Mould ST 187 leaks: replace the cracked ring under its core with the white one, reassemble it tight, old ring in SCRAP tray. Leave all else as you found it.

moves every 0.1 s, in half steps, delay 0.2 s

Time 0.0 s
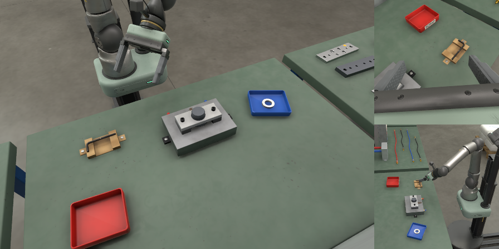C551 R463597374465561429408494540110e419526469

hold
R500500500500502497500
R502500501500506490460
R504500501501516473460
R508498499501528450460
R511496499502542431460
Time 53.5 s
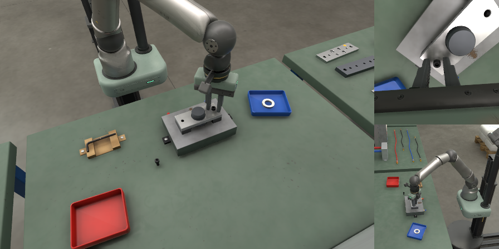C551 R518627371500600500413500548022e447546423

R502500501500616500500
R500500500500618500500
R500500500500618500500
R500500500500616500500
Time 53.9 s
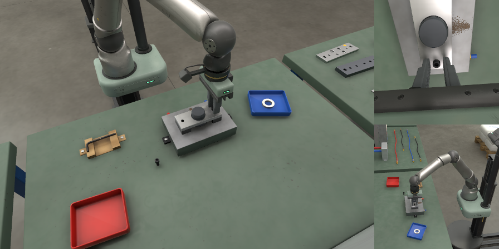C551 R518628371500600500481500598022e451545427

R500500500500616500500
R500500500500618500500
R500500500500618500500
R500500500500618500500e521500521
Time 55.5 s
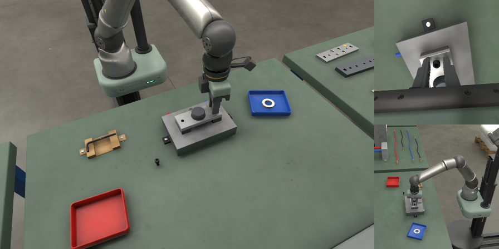C551 R518627371500600500520500402022e464546441

R501500498500498500478
hold
hold
hold
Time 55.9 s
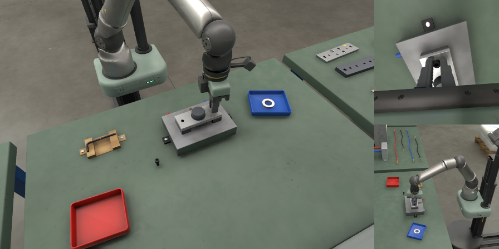C551 R518627371500600500520500402012e464546441

R500500500500494500500
R500500500500460500500
R500500500500420500500
R500500500500398500500
R500500500500388500500
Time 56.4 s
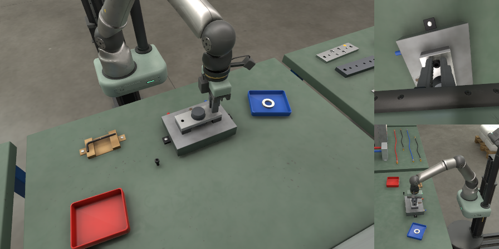C551 R518627371500600500541500409012e463546439

R500500500500384500500
R500500500500382500500
R500500500500382500500
R500502500500382500500
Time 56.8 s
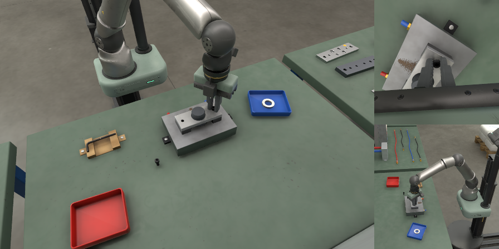C551 R518627371500600500596500471012e459545436

R500502500500382500500
R500502500499384502500
R500502500500384500500
R500502500500382500500
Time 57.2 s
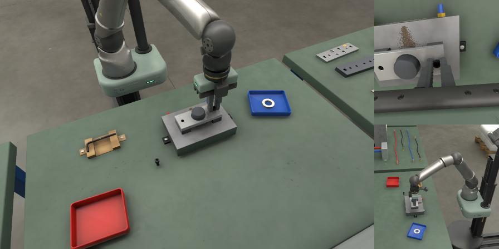C551 R518627371500600500583500556012e455545432

R500502500500382500500
R502502501500382500500
R502502501500382500500
R502502501500382500500
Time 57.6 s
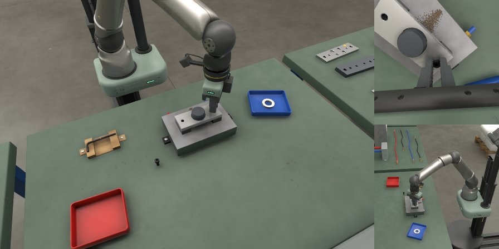C551 R518627371500600500508500600012e451545428

R502502501500384500500
R502502501500384500500e487504487
R502502501500390500500
R502502501500406500510
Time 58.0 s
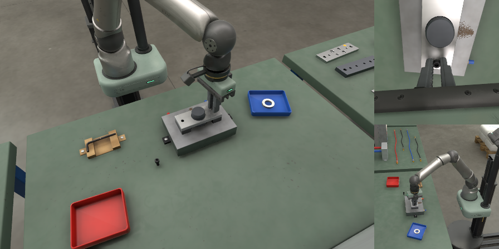C551 R518627371500600500427500569012e448546424

R502502501501444498509
R500502500500480500500
hold
R500500500500508500500
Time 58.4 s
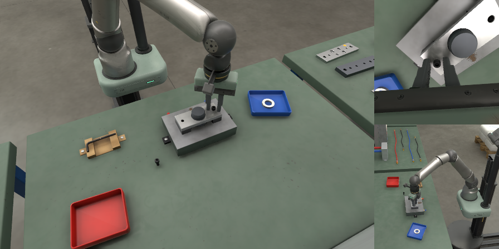C551 R518627371500600500402500519021e446547422

R500500500500542500500
R500500500500580500500
R502500501501604498500
R500498500500614500500
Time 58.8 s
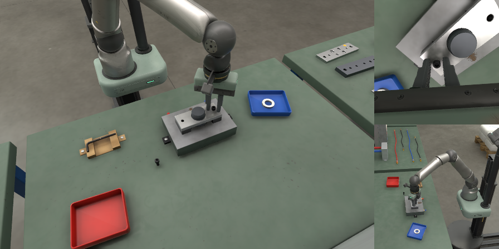C551 R518628371500600500408500540021e448546424

R500498500500616500500
R500500500500616500500
R498502499500618500500
R500500500500618500500
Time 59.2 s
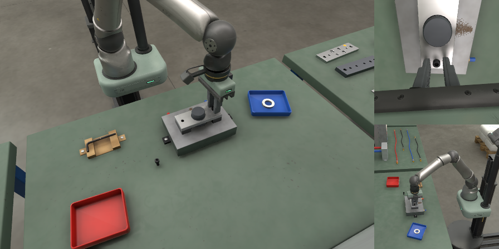C551 R518627371500600500470500595021e451545428

R500500500500616500500
R500500500500616500500
R500500500500618500500
R500500500500618500500
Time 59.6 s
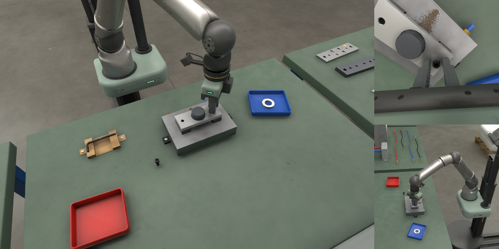C551 R518628371500600500555500583021e455545432

R500500500500616500500
R500500500500616500500
R500500500501618498500
R502500501501618498500
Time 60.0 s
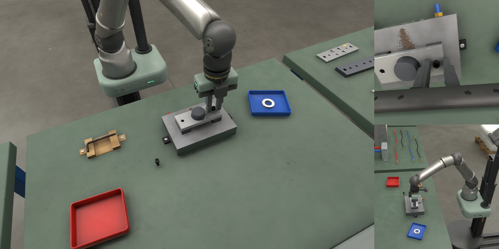C551 R518627371500600500600500509021e458545435

R500500500500618500500
R500500500500616500500
R500500500500608500500
R500500500500594500500
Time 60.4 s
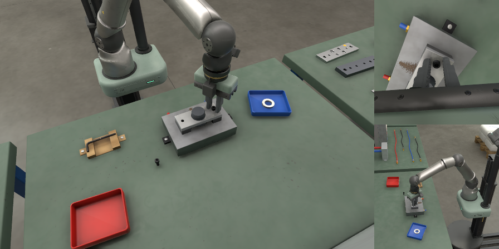C551 R518627371500600500569500428021e462546439

R500500500500556500500
R500500500500518500500
R500500500
R500500500500500500500
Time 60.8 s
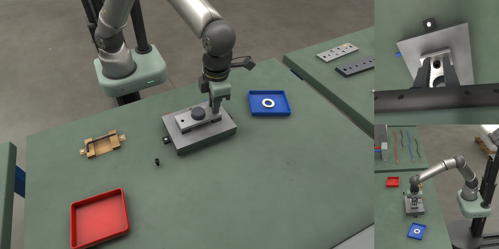C551 R518627371500600500520500402021e464546440

R500500500500500500479
hold
hold
hold
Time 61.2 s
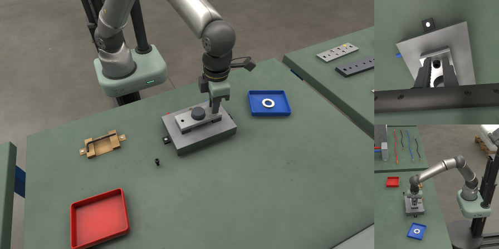C551 R518627371500600500520500402012e464546440

R500500500500494500500
R500500500500458500500
R500500500500420500500
R500500500500398500500
